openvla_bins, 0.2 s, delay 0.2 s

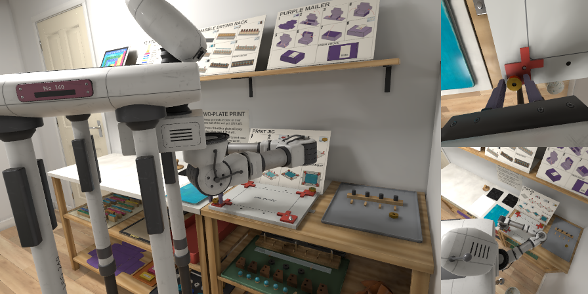R -20 224 1164, 7 97 24, 87 5 -48, 38. Base. Camera 1326, -7 -97 -23

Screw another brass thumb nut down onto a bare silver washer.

128 128 128 128 122 127 47 128 128 128
